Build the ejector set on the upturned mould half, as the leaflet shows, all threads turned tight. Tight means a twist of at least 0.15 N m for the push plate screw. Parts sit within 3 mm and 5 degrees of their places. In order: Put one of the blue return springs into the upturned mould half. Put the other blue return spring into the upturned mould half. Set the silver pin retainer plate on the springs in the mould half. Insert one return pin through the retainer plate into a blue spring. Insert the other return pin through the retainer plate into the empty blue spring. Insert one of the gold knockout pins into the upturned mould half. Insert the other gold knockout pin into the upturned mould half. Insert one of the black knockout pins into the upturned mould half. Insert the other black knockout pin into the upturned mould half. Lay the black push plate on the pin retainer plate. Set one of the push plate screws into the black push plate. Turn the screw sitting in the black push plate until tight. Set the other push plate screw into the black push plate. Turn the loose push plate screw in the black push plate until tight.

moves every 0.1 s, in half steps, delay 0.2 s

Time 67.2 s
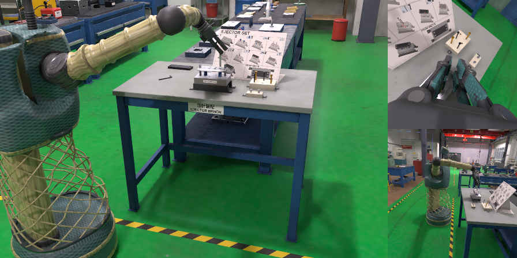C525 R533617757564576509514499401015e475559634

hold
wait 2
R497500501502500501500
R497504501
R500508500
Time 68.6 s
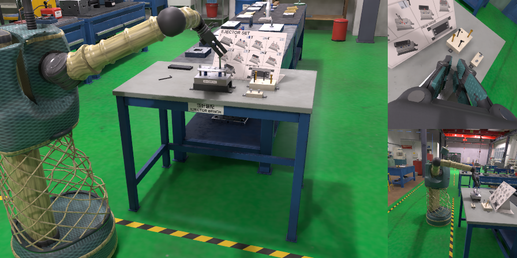C525 R532620757564577510514500401015e475560634

hold
hold
R498498499
R500496500
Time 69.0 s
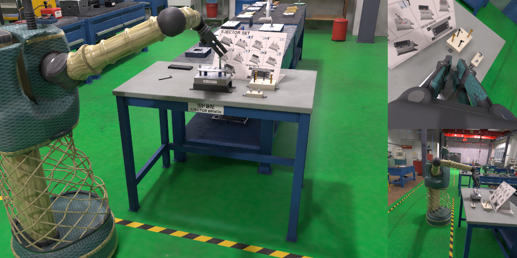C525 R532620757563577510514500401015e475560634

R504494500
R508496502
hold
R502500501
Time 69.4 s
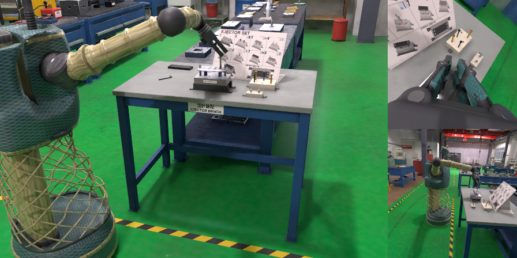C525 R534619757563577510514500401015e475560634

hold
hold
hold
R496498500
R491498500499498497500
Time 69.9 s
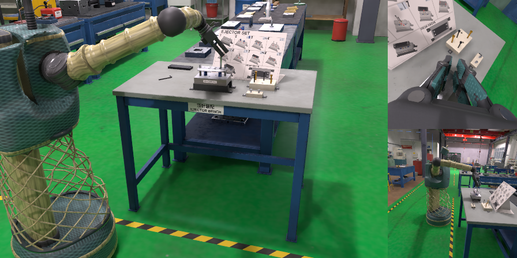C525 R534620757563577510514501401015e475560634

hold
hold
R499500502
R499504502
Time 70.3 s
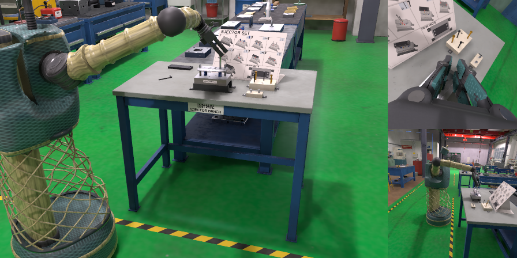C525 R533619757564576510515500401015e475560634

R499508502
R497510501
R500498500
hold
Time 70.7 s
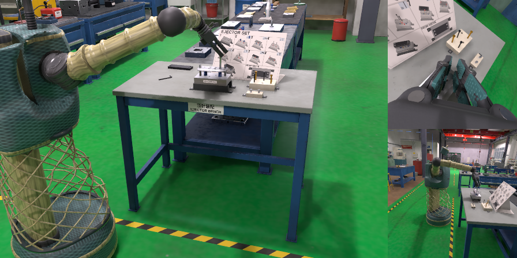C525 R533620757564576510515500401015e475560634

hold
hold
R497500501
hold
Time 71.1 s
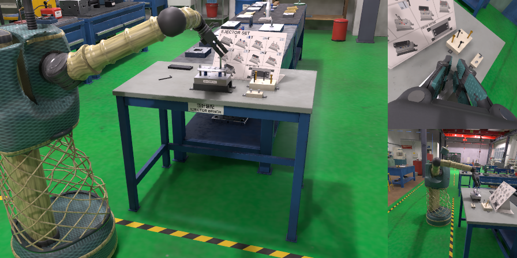C525 R533620757564576510515500401015e475560634

hold
R500498500
R500496500
R504496500
R508496502
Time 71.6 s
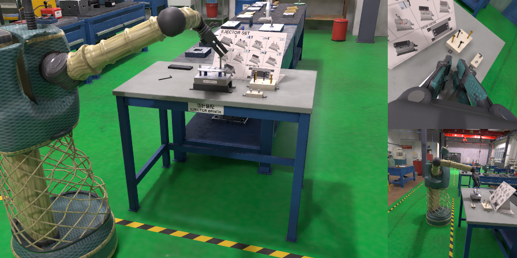C525 R533620757564576510515500401015e475560634

R506498501
hold
hold
hold
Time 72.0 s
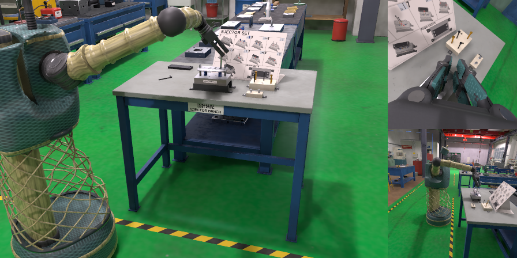C525 R535620757564576510515500401015e475560634

hold
R496498500499502502500
R493498501
hold
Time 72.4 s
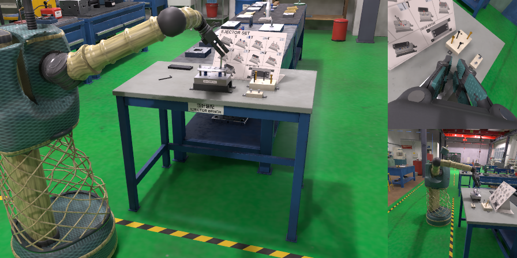C525 R535620757564576510515500401015e475560634

R497498501
R500500500
R500504500
R497508501
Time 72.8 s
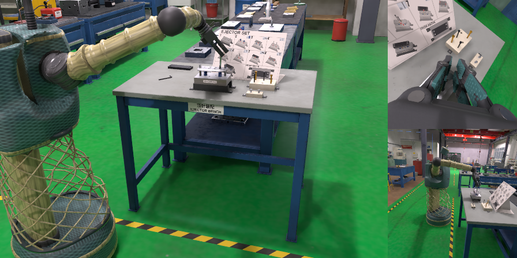C525 R534619757563577509514500401015e475560635

R497508501
R497508501
R495510502
R495510502
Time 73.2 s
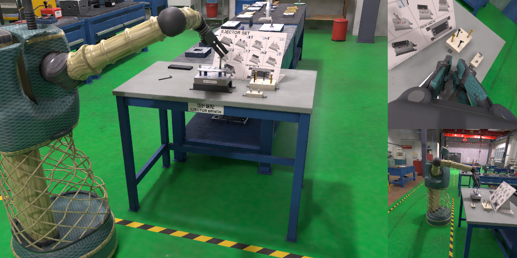C525 R534621757563577509514500401015e476560635

R496510503
R496508503
R495510502
R495510502
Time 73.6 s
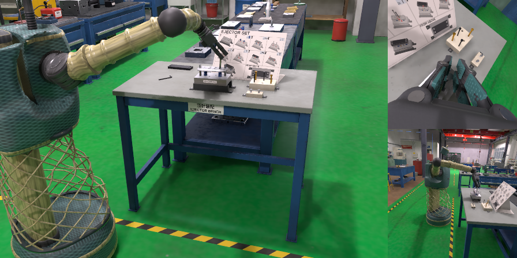C525 R533623757564577509514500401015e476561635

R496510500
R497510501
R497510501
R497510501
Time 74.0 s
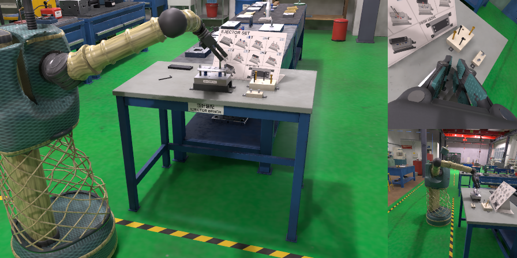C525 R533626757564577509514500401015e476561635

R497510501
R497510501
R499510502
R499510502
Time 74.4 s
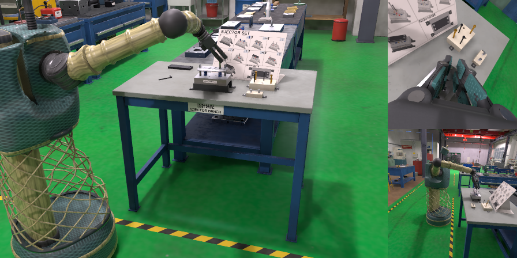C525 R533628757564577509514500401015e476562636

R497510501
R497510501
R500510500
R499510502
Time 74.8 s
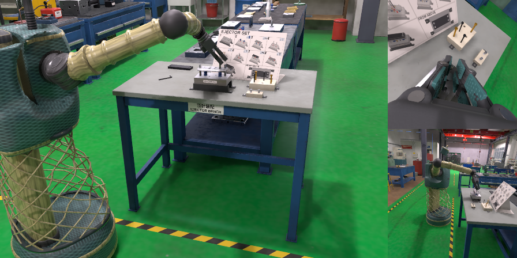C525 R532631757564577509514500401015e477563636

R499510502
R497510501
R497510501
R498508499
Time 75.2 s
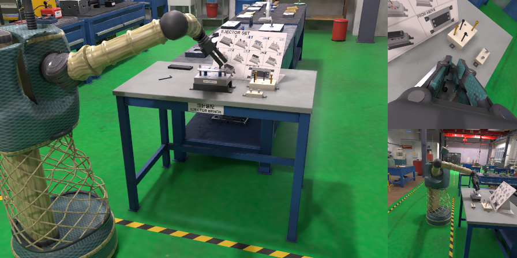C525 R533634758563577509514500401015e477564636

hold
hold
R499498502
hold
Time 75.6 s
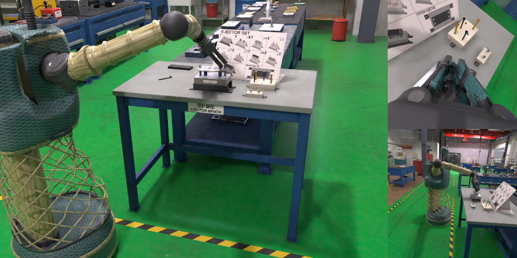C525 R532635757563577509514500401015e477565636

R499498502500500500511
hold
hold
hold
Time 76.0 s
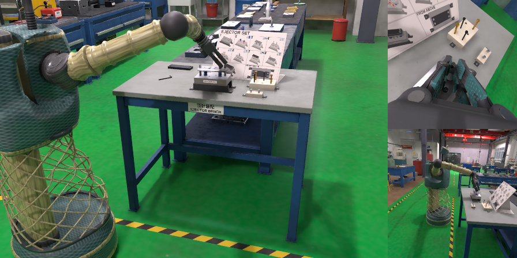C525 R533635758563577509514500401019e477565637

R498492499
R498476499
R504460502
R513450504
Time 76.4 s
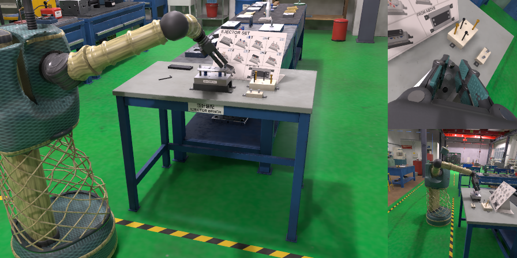C525 R533634757563577509514500401026e477564636

R536456509
R567468513
R589484518
R598496519
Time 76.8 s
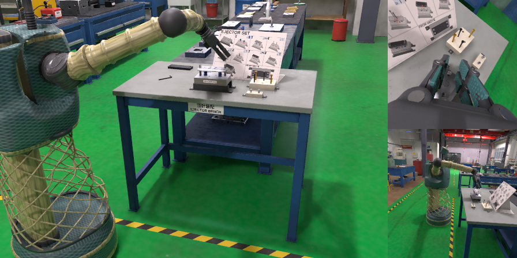C525 R538624759563577509514500401026e476562637

R598504519
R598512519
R598522519
R593534519
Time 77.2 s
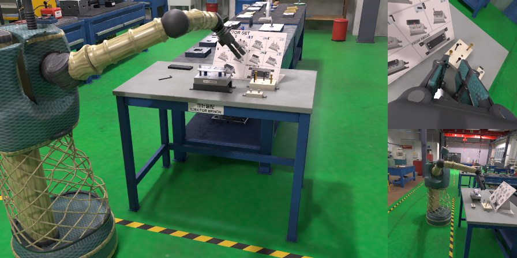C525 R560624763563577509514500401026e478564646

R583548517
R567562513
R545566509
R522558504
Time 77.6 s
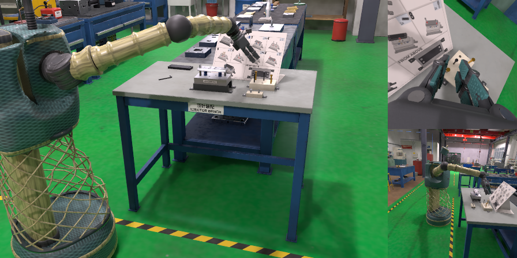C525 R579633767562578509514500401026e480571659

R506548501
R498536499e507522499
R498524499
hold
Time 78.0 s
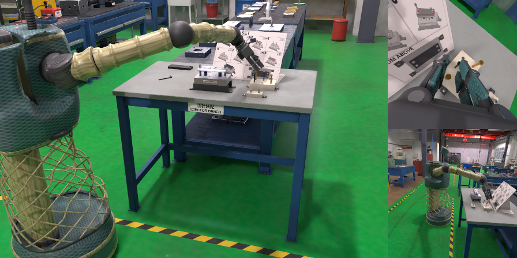C525 R584645768563577509514500401026e482579664

R497502501
hold
R497498501
hold
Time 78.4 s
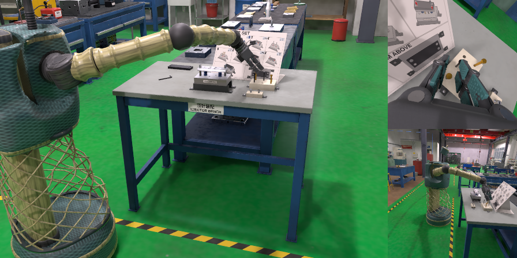C525 R583647768563577509514500401026e482581663

R500498500500500500474
hold
R497498501
hold
hold
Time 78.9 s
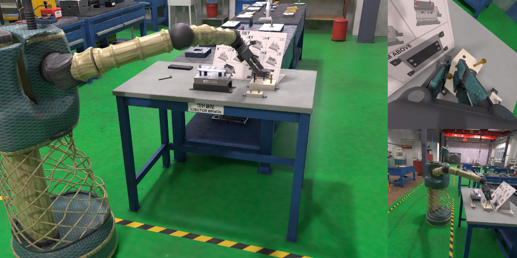C525 R584647768563577509514500401013e482581663

hold
R500486500
R500472500
R497460501
R495456502
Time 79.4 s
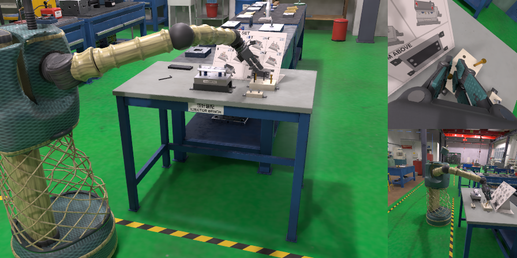C525 R584645767563577509514500401013e482580663

R490446502
R480436499
R456426494
R433424491
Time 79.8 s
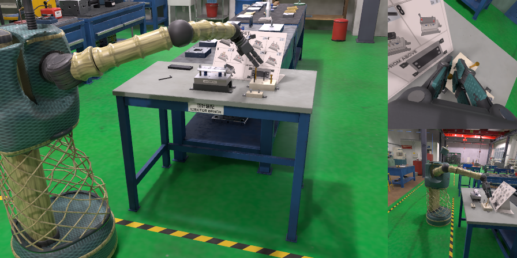C525 R583637768563577509515500401013e481576662

R416432490
R410444489
R403454488
R401458489
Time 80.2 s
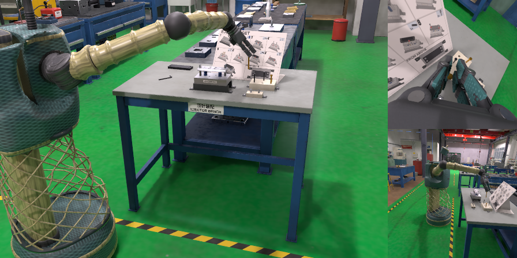C525 R570622766564576510515500401013e479567654

R399462488
R397468487
R397474487
R394478488e488482470
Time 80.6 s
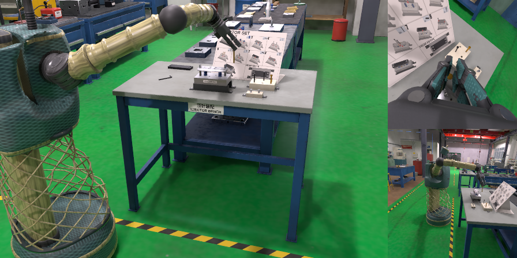C525 R549612763564576510515500401013e475558643

R399488488
R411504490
R438522494
R464540496
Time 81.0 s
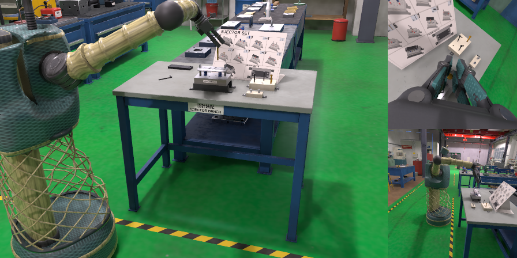C525 R527608760564576510515500401013e473554636

R487546498
R498540499
R498522499
hold
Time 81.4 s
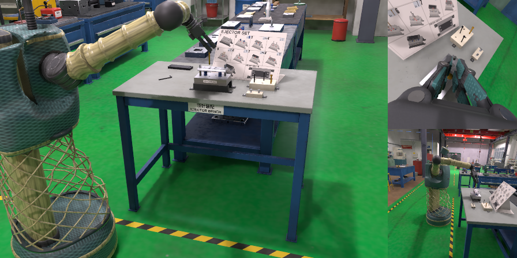C525 R518615759564577509514500401013e473555635

hold
hold
hold
R499498502
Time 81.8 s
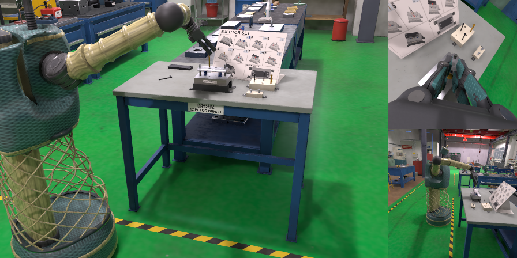C525 R518618758563577509514500401013e473556635

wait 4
R498502499
R498504499
R500506500
R500508500
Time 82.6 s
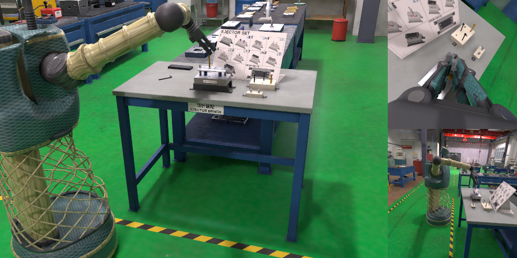C525 R518618759563577509514500401013e473556635

R500510500
R498510499
R497510501
R499512502
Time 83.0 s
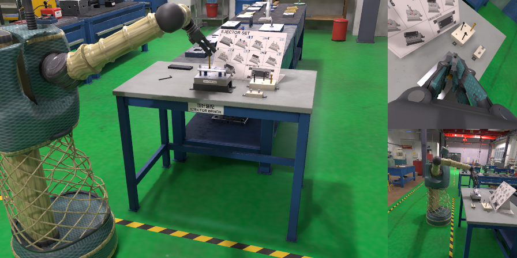C525 R518619758563577509514500401013e474556635

R499512502
R499510502
R499510502
R499510502
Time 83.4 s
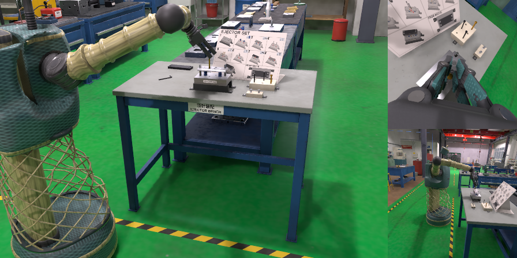C525 R518622758563577509514500401013e474557635

R499510502
R499510502
R499510502
R499510502
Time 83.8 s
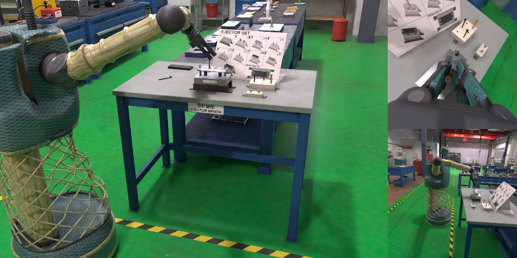C525 R518624759563577509514500401013e474558636

R499510502
R499510502
R499510502
R499512502
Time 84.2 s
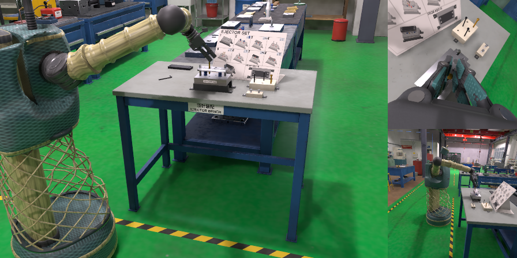C525 R518627759563577509514500401013e475559636

R499512502
R500510500
R500510500
R497510501
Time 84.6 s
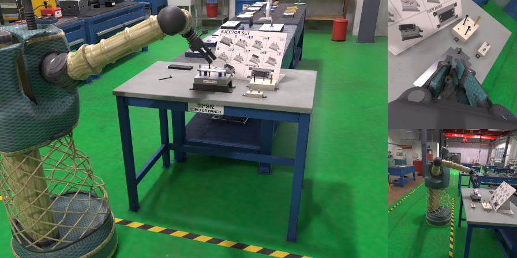C525 R518630759563577509514500401013e475559637

R497510501
R497510501
R497510501
R497510501
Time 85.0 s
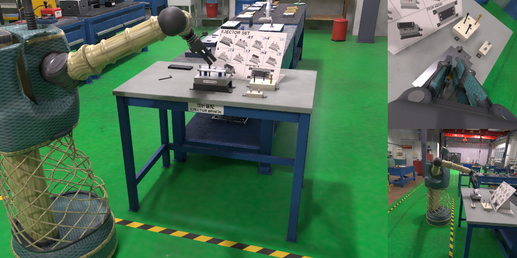C525 R518632759564577509514500401013e476560637

R500510500
R500510500
hold
hold
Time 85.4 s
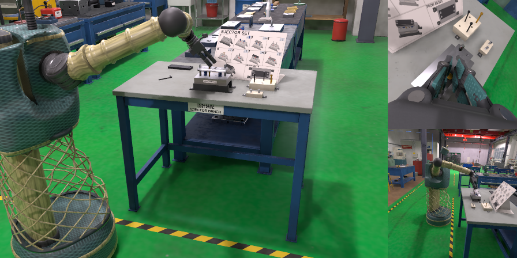C525 R518634759563577509515500401013e476561637

hold
R497498501500500500513
hold
hold
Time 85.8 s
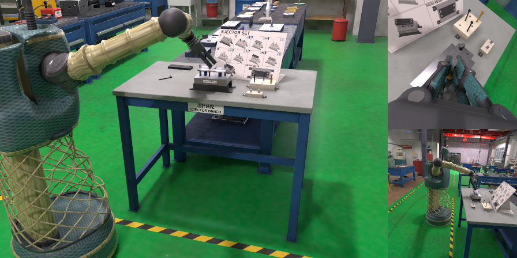C525 R518635759563577509514500401013e476561637

R500500500
R500490500
R500474500
R507460499
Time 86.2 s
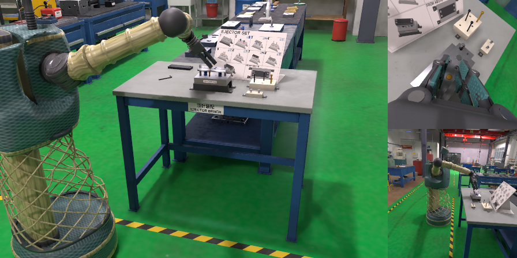C525 R518635759563577509514500401026e476561637

R521454499e497494492
R546458496
R578472492
R599482489
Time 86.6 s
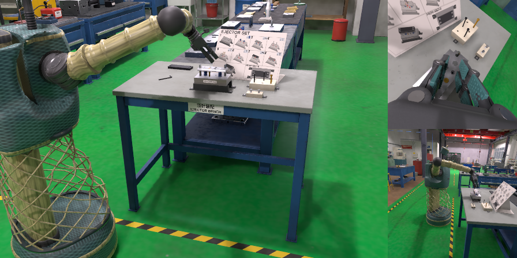C525 R521626759563577509515500401026e475560636

R607490486499500497500
R606496488
R606500488
R606504488
